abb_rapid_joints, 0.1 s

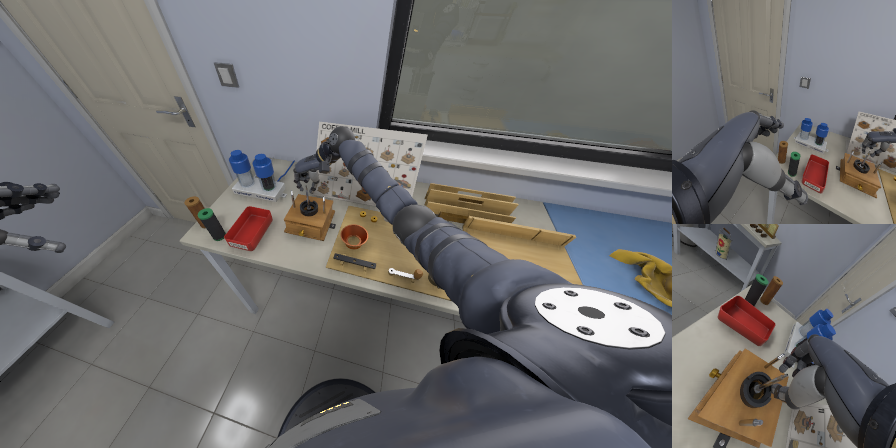R joints 56 18 -25 54 59 -73 -43, 709 -181 170, 5 6 -100, 64 77 7, 10, tips 15 29 124, 16 65 126, 6 43 72, -10 41 63, -22 40 58. L joints 21 55 9 115 79 -62 39, 542 296 401, 28 -70 -65, -95 -12 -28, 96, tips 15 12 123, 21 -106 124, 4 -106 125, -13 -107 122, -28 -104 102. Torso joints 783. Base. Head -24 49. Camera 122 -32 672, 60 -27 -75, -41 -91 0
T_ROB_R: MoveAbsJ [55.7,17.9,-25.0,54.4,58.7,-72.6,-42.6], vmax, fine, tool0;
T_ROB_R: g_MoveTo 9.5;
T_ROB_R: Set_thumb [14.9,29.2,124.5];
T_ROB_R: Set_index [15.6,64.7,126.0];
T_ROB_R: Set_middle [6.5,42.7,72.4];
T_ROB_R: Set_ring [-9.8,41.4,63.3];
T_ROB_R: Set_little [-21.6,39.6,57.6];
T_ROB_L: MoveAbsJ [20.8,54.6,8.5,114.6,78.9,-61.8,38.9], vmax, fine, tool0;
T_ROB_L: g_MoveTo 96.0;
T_ROB_L: Set_thumb [15.0,12.0,123.1];
T_ROB_L: Set_index [21.1,-105.6,124.2];
T_ROB_L: Set_middle [4.0,-106.2,125.3];
T_ROB_L: Set_ring [-12.6,-106.9,121.5];
T_ROB_L: Set_little [-28.1,-104.4,102.2];
Set_torso [783.2];
Set_base [0.0,0.0,0.0];
Set_head [-23.9,48.9];

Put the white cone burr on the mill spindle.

T_ROB_R: g_MoveTo 9.7;
T_ROB_R: Set_thumb [14.9,29.0,124.5];
T_ROB_R: Set_index [15.5,64.5,125.9];
T_ROB_R: Set_middle [6.5,43.7,74.4];
T_ROB_R: Set_ring [-9.9,40.0,65.3];
T_ROB_R: Set_little [-20.9,39.0,59.8];
Set_base [0.1,0.0,0.0];
